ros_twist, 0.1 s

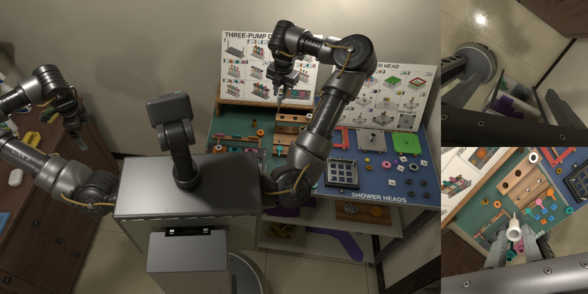R 529 -305 1171, 0 0 -100, -61 -79 0, 25. L 380 420 1166, 0 0 -100, 99 16 0, 110. Base. Camera -353 -112 2057, 59 4 -81, -2 -100 -6

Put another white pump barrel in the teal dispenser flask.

right_twist: {linear: {x: -0.124, y: 0.195, z: 0.040}, angular: {x: -0.01, y: 0.00, z: 0.49}}
right_gripper: {position: 0.023}
left_twist: {linear: {x: 0.000, y: 0.000, z: 0.000}, angular: {x: 0.00, y: 0.00, z: 0.00}}
left_gripper: {position: 0.110}
cmd_vel: {linear: {x: 0.000, y: 0.000}, angular: {z: 0.00}}
